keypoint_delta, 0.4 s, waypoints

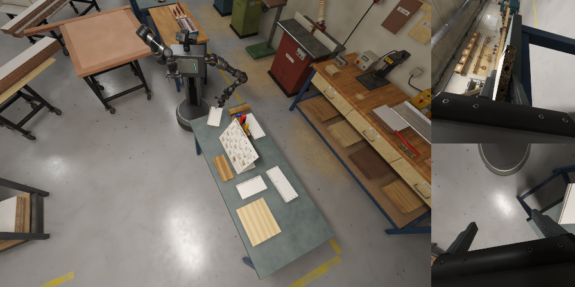R -345 1251 1341, 0 100 0, 100 0 0, 110. L 61 1568 1281, -51 0 -86, 0 100 0, 28. Base. Camera 1575, 3 88 48, 100 -4 0

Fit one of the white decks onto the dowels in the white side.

R500500500 L494500491501496500501505500 B500500500
